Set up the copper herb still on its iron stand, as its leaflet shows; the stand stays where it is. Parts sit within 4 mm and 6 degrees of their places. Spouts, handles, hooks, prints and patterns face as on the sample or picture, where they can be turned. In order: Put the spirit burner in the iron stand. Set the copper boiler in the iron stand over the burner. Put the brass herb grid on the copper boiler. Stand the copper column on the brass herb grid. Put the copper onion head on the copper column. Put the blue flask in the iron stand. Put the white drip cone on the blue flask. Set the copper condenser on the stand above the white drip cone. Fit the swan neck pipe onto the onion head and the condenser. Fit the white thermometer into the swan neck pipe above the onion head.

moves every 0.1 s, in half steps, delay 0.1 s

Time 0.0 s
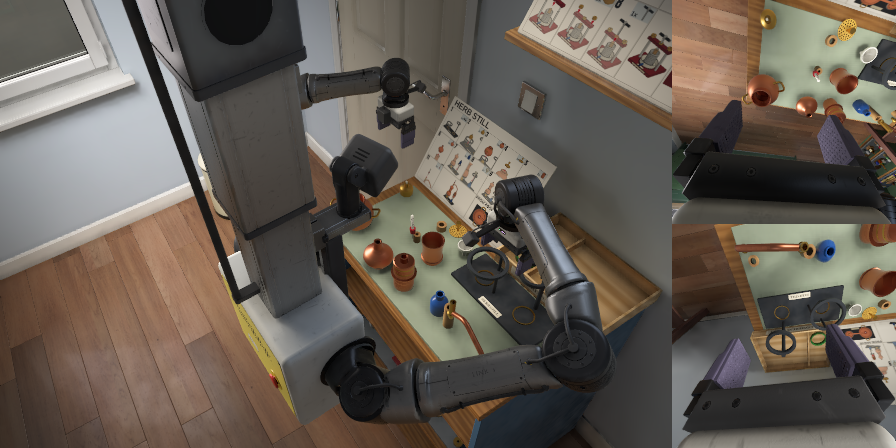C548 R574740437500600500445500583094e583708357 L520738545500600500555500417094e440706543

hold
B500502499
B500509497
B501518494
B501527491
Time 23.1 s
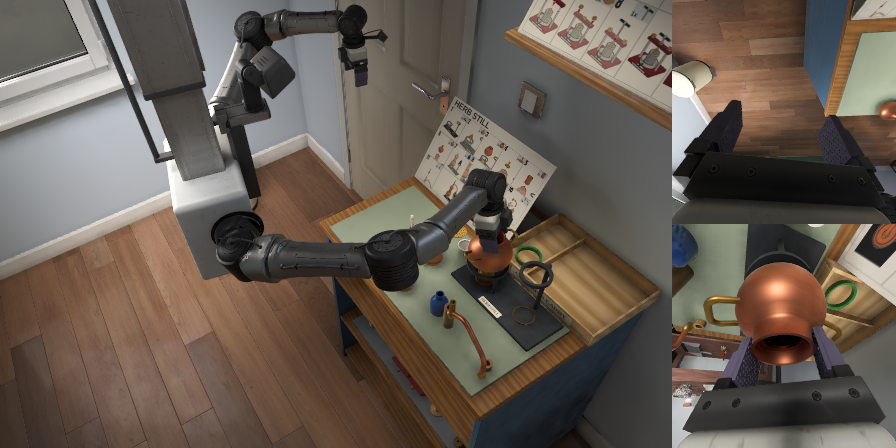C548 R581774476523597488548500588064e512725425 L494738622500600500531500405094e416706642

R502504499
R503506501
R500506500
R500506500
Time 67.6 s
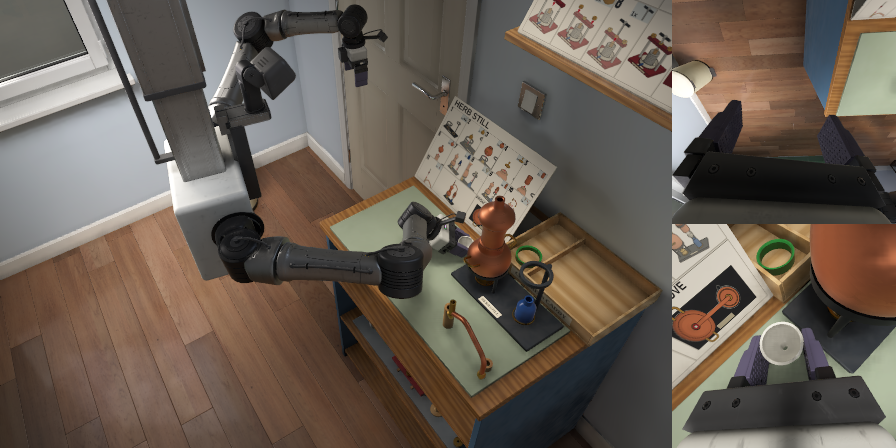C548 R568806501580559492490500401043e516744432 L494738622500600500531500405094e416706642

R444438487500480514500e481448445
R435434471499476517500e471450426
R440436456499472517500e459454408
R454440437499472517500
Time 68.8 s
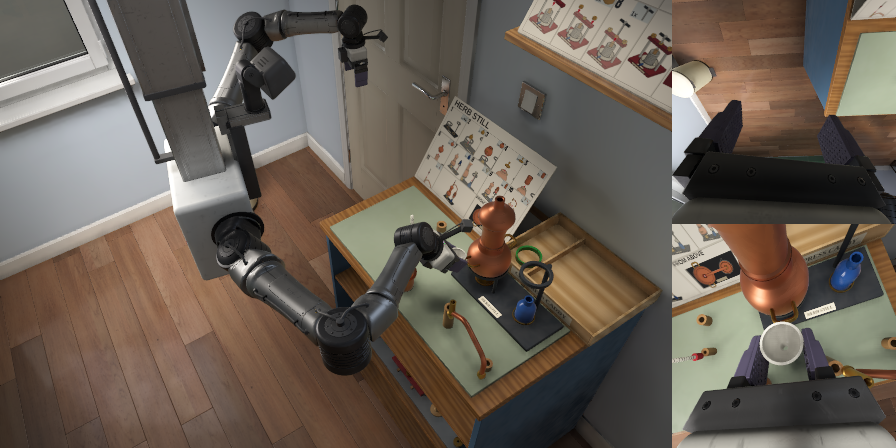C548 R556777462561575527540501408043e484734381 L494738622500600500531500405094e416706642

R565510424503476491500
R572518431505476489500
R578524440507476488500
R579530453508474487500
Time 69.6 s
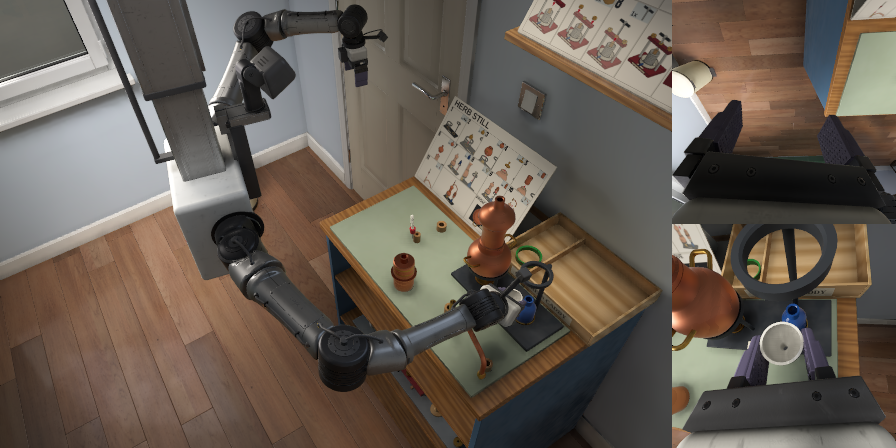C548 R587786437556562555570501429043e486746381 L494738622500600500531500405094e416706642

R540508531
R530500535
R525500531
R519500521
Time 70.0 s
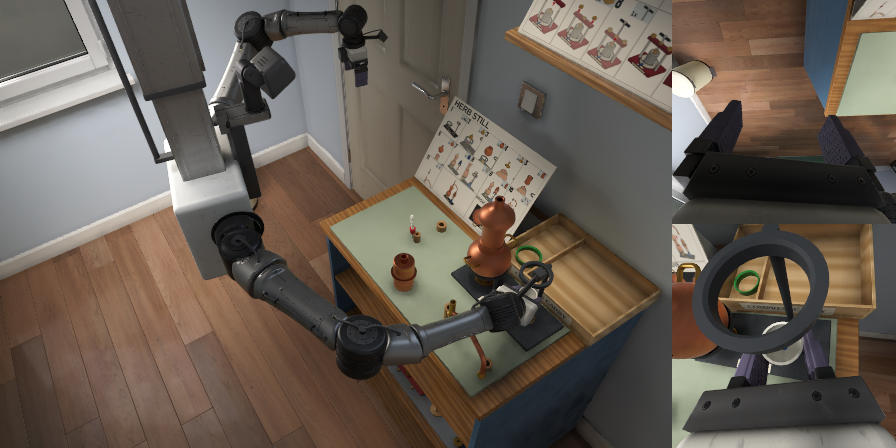C548 R596788442555559559573501432043e494749388 L494738622500600500531500405094e416706642

R512500514
hold
hold
hold
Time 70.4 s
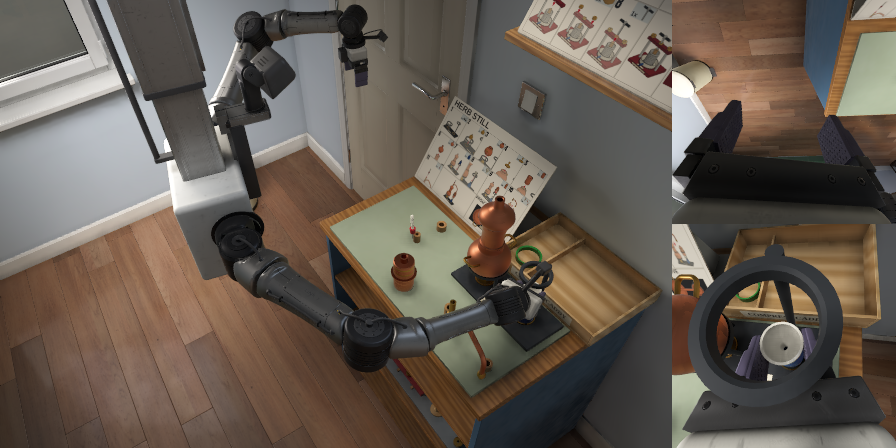C548 R599788445555559559573500432043e497749392 L494738622500600500531500405094e416706642

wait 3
R501504502
R503506501499502498500
R502508499
R500510500
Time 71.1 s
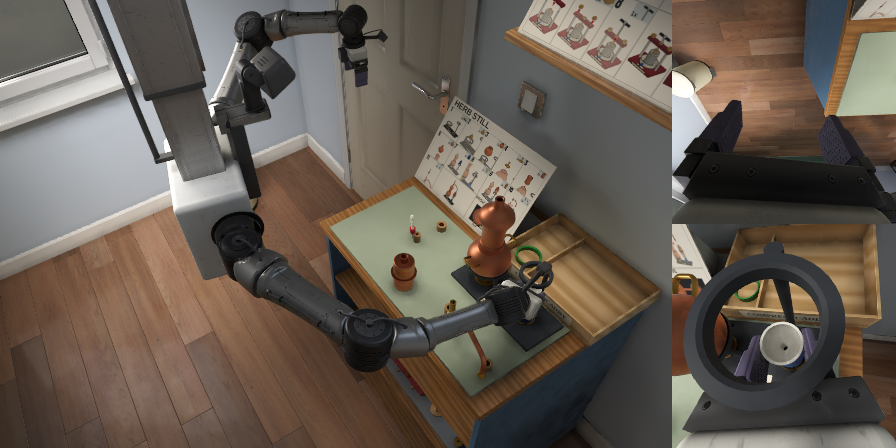C548 R599789445556559559573500431043e497749392 L494738622500600500531500405094e416706642

R500510500
R500510500
R500510500
R500510500
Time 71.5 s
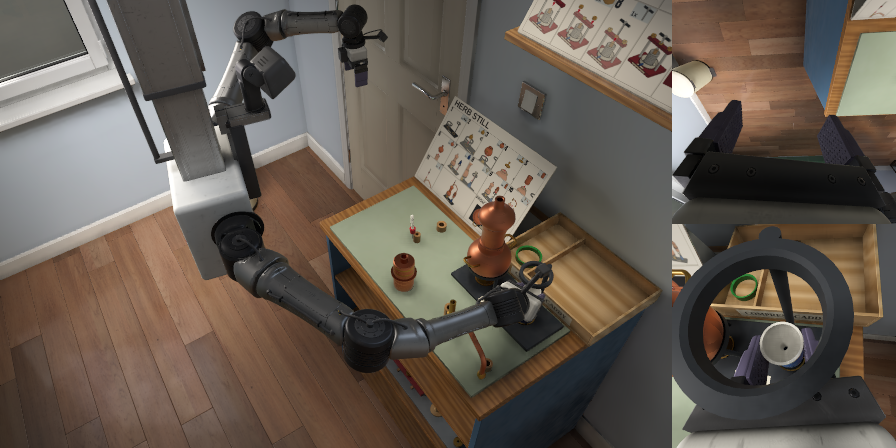C548 R599791445556559558572500431043e497750392 L494738622500600500531500405094e416706642

R500510500
R500510500
R500510500
R500508500
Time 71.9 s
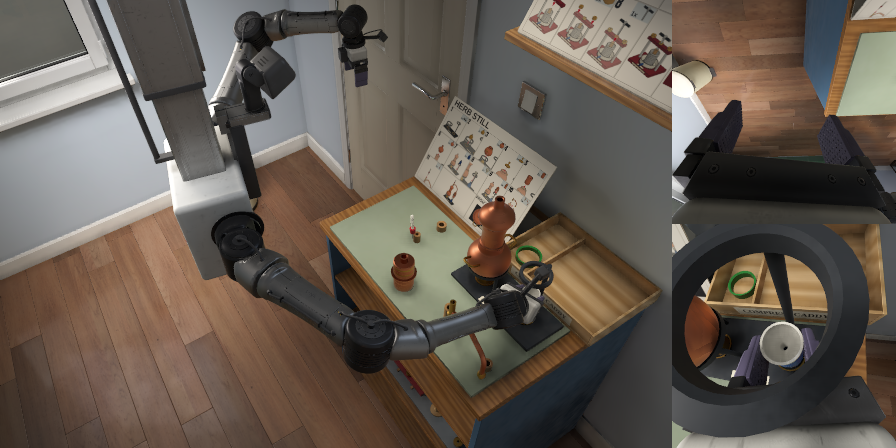C548 R599793445556559559572500431043e497751392 L494738622500600500531500405094e416706642

hold
hold
R500502500500500500510
hold
hold
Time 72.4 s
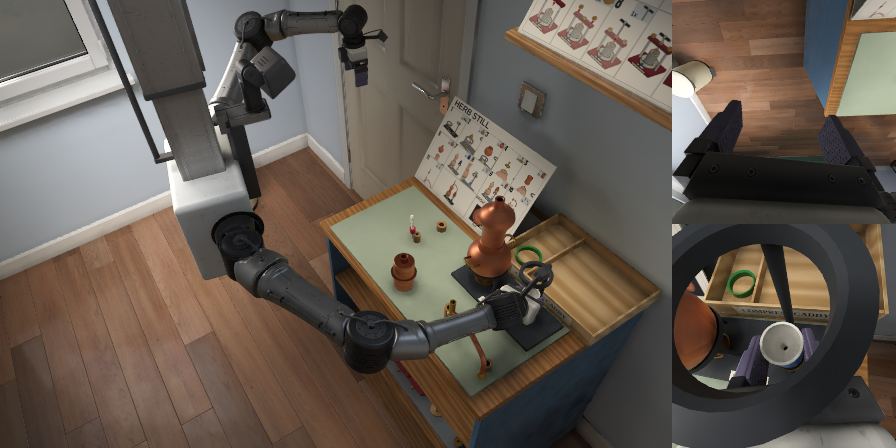C548 R599794445556558559572499431043e497752392 L494738622500600500531500405094e416706642

hold
hold
hold
R494498494
R481500482
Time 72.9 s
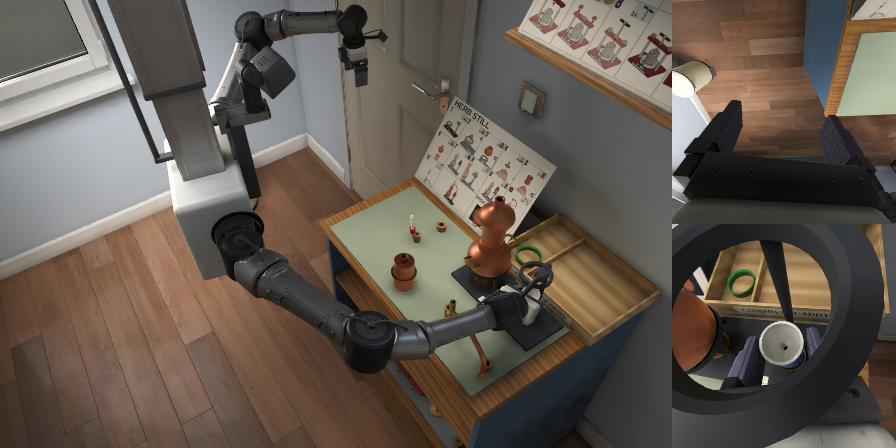C548 R599794445556559559572500431053e497752392 L494738622500600500531500405094e416706642

R469500468
R464500459
R458494465496496505500
R452484486489490512500
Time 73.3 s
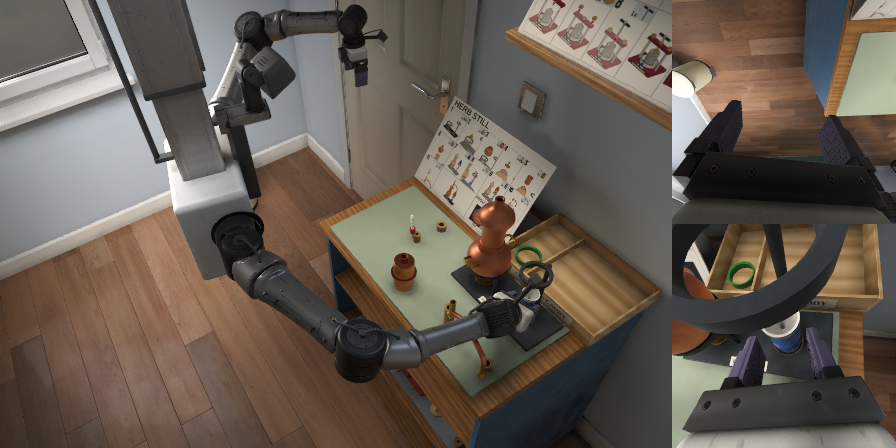C548 R593794439556559558572499431053e492751386 L494738622500600500531500405094e416706642

R449472507480486518500
R444468517477482520500
R440466525474480519521e496464498
R433464529472480519500
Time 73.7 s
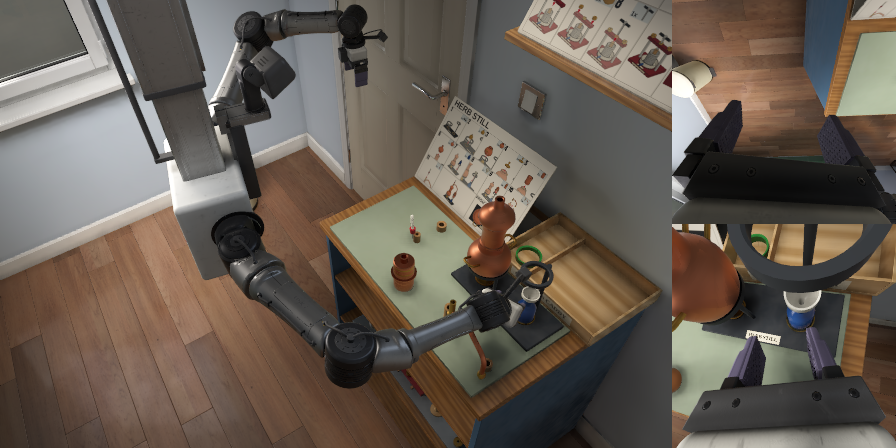C548 R582789439544571555579500438053e487746382 L494738622500600500531500405094e416706642

R429462537472480519500
R425462542472478519500
R422464549472478516500
R421466552472478516500
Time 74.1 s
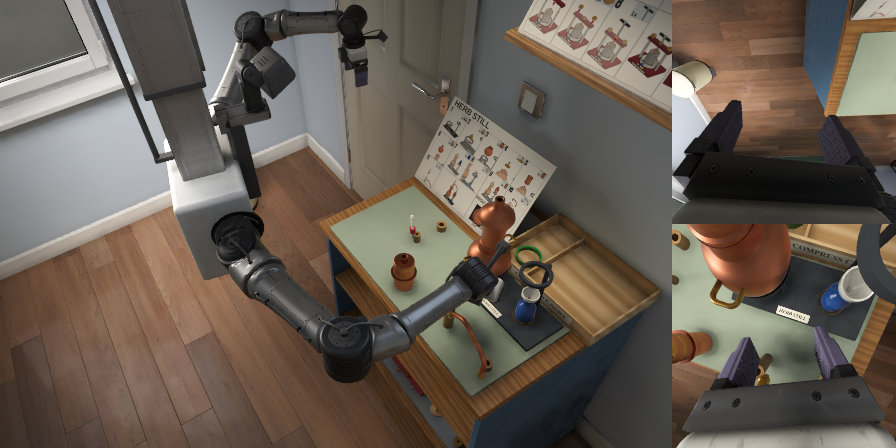C548 R567781446526586544587499451073e487739382 L494738622500600500531500405094e416706642

R421470552469478515500
R424474552470478513500e520464527
R426480551470478513500e524464532
R429486549469480511500e527466537
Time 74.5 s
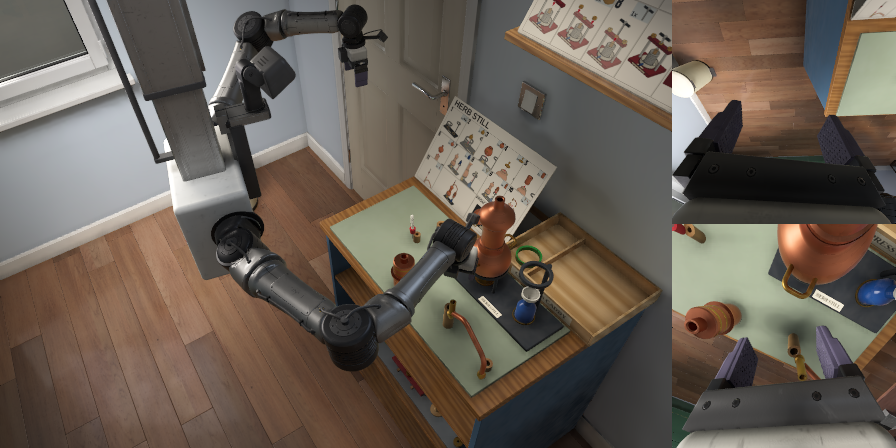C548 R550775457511596527594499465074e489733385 L494738622500600500531500405094e416706642

R433490547469478508500e526464540
R436494542469478508500
R440500537469478508500
R447508532468478506500
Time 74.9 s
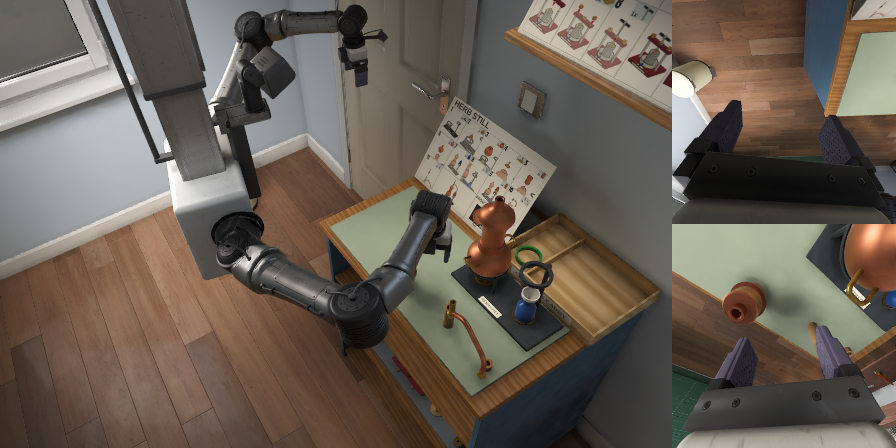C548 R534772468501600502599499483074e496724396 L494738622500600500531500405094e416706642

R453514526469478504500
R459522522471480503500
R468530516475484502500
R478538510482488502500
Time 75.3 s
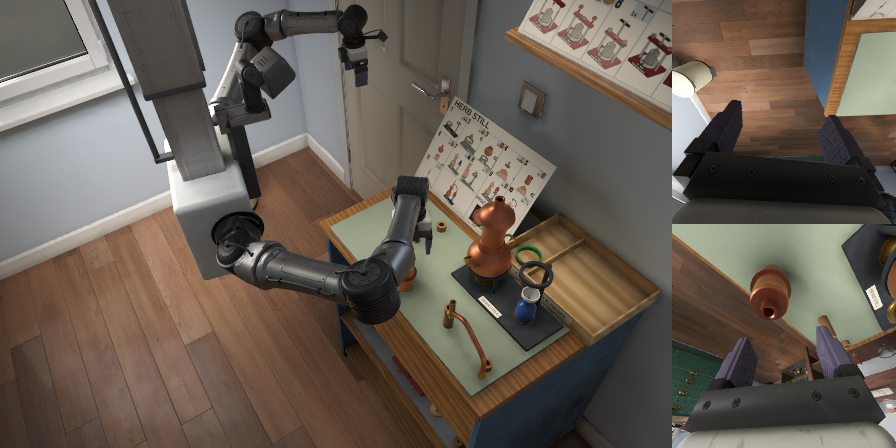C548 R525775473500598482600500497074e501721404 L494738622500600500531500405094e416706642

R487536506491494501500
R494524502497498499500
R500512500
hold
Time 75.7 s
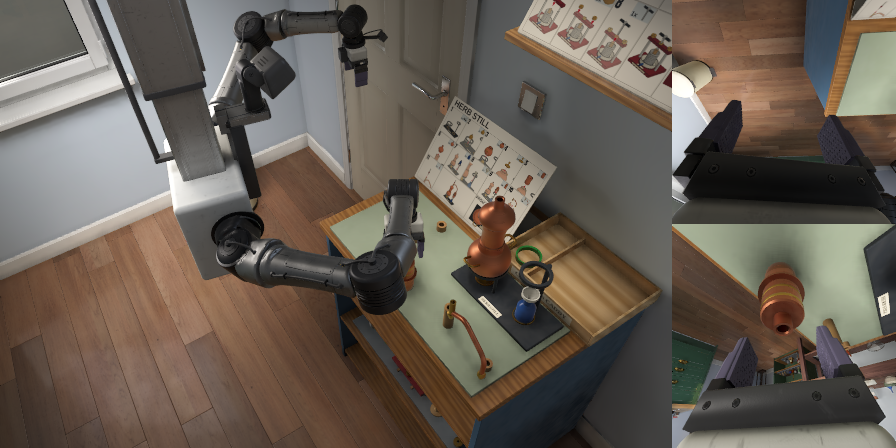C548 R522782475501596474600500503074e504722409 L494738622500600500531500405094e416706642

R500502500
hold
R500500500
hold
hold
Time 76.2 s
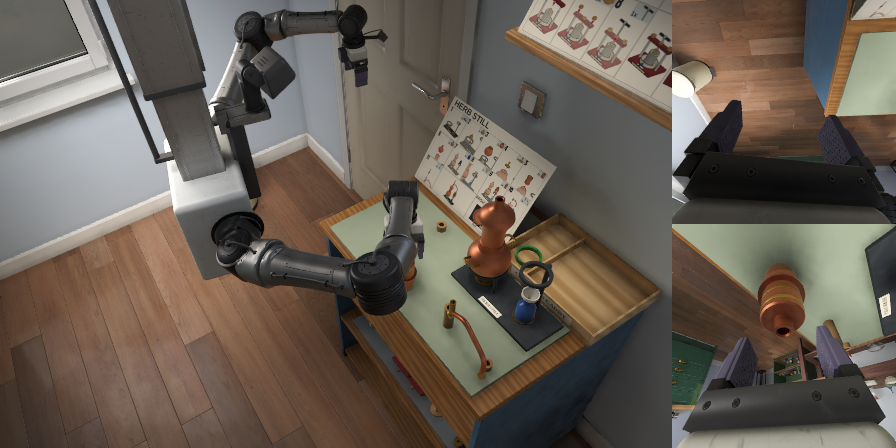C548 R522783474501597474600500503074e504723409 L494738622500600500531500405094e416706642

R501516502
R501534502e506508506
R500546500
R500548500500498500500
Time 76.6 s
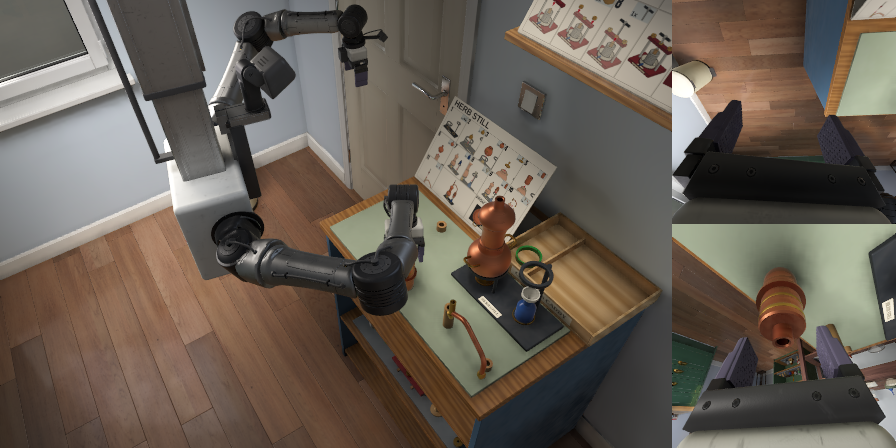C548 R522788475501596474600500503074e505724409 L494738622500600500531500405094e416706642

R500544500
R500530500
R500516500
hold
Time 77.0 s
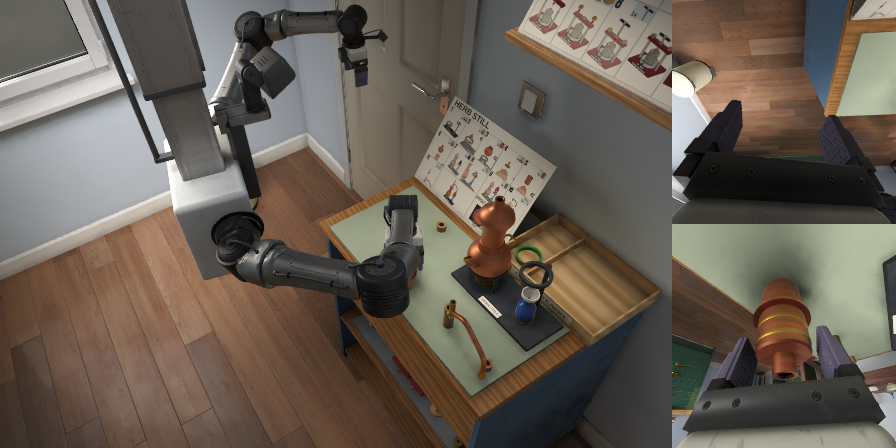C548 R522796475501596474600500503074e506728410 L494738622500600500531500405094e416706642

hold
R500500500500500500477
hold
hold
hold
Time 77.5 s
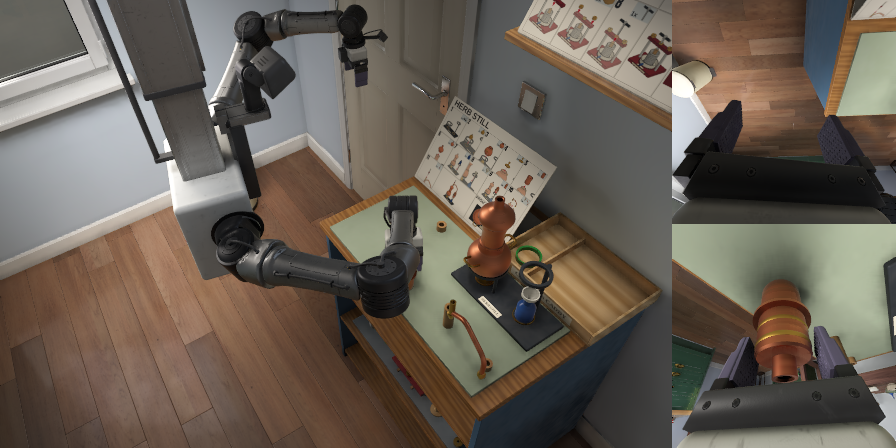C548 R522796475501596474600500503064e506728410 L494738622500600500531500405094e416706642

hold
hold
hold
R500500500500500500492
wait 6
R502484499
R505466497500496500500
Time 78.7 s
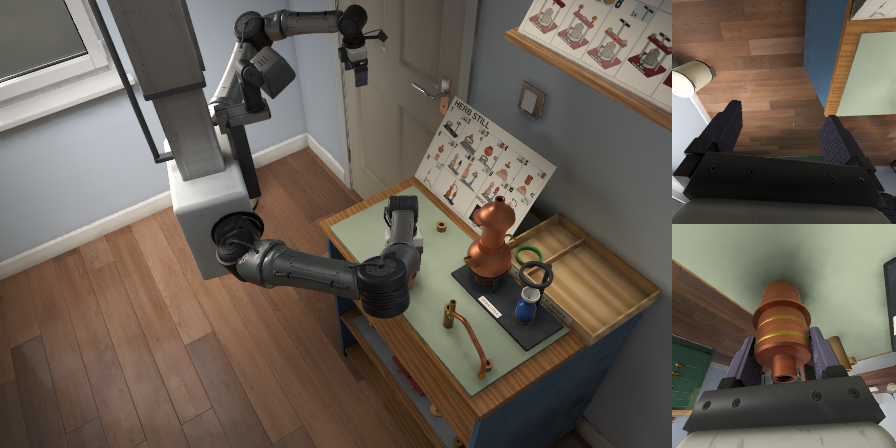C548 R522795475500596474600500503057e506728410 L494738622500600500531500405094e416706642

R518444488500486500500
R531428477500476500500e479470478
R538422470499470498500e476470475
R541424468497466499500e477476477
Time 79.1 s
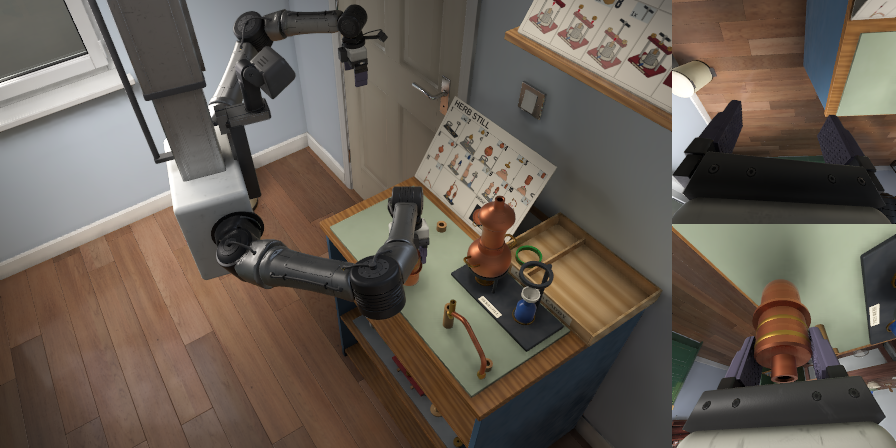C548 R527784471504596474599500516057e503724407 L494738622500600500531500405094e416706642

R550426467497464499500e479478478
R556424465499466498500e480482480
R560422463499466498500e482482483
R562424464499466498500e485484488
